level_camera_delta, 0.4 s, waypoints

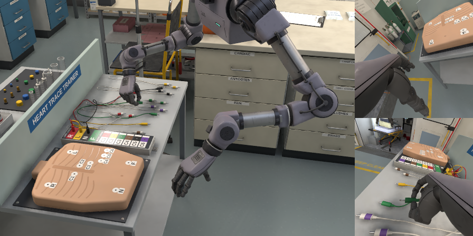R -191 987 1584, 35 93 -9, -36 4 -93, 1, tips 14 34 109, 22 54 110, 5 45 63, -12 44 55, -28 40 51. L 41 904 961, 0 100 0, 92 0 39, 96, tips 15 12 123, 26 -105 124, 5 -106 125, -16 -106 122, -40 -102 103. Base. Camera 1044, 0 56 83, 100 1 0

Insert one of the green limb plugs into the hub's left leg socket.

R431458421495487549499t502507497i499494497m500500500r500500500l500500500 L500500500 B500500500
